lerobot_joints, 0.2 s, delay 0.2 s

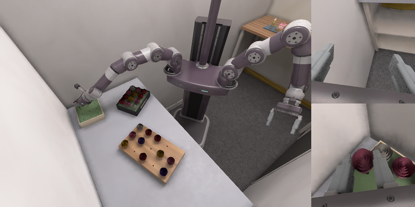R joints 39 59 20 46 -78 31 -79, 525 -705 120, 18 -80 -57, -98 -22 -1, 34. L joints 77 30 -4 130 77 50 3, 304 483 176, 75 -8 -65, -40 -85 -35, 94. Torso joints 671. Base. Camera 929 93 904, -57 -29 -77, -39 92 -5
{"right_j1.pos": 38.6, "right_j2.pos": 58.9, "right_j3.pos": 19.5, "right_j4.pos": 46.2, "right_j5.pos": -78.2, "right_j6.pos": 31.5, "right_j7.pos": -78.9, "right_grip.pos": 36, "left_j1.pos": 76.5, "left_j2.pos": 30.4, "left_j3.pos": -3.8, "left_j4.pos": 130.2, "left_j5.pos": 77.4, "left_j6.pos": 50.2, "left_j7.pos": 2.8, "left_grip.pos": 100, "t1.pos": 671.0, "forward.pos": 0.0, "left.pos": 0.0, "turn_left.pos": 0.0}

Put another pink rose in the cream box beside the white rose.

{"right_j1.pos": 38.6, "right_j2.pos": 59.3, "right_j3.pos": 19.5, "right_j4.pos": 45.9, "right_j5.pos": -78.3, "right_j6.pos": 31.4, "right_j7.pos": -78.8, "right_grip.pos": 34, "left_j1.pos": 76.5, "left_j2.pos": 30.4, "left_j3.pos": -3.8, "left_j4.pos": 130.2, "left_j5.pos": 77.4, "left_j6.pos": 50.2, "left_j7.pos": 2.7, "left_grip.pos": 100, "t1.pos": 671.0, "forward.pos": 0.0, "left.pos": 0.0, "turn_left.pos": 0.0}
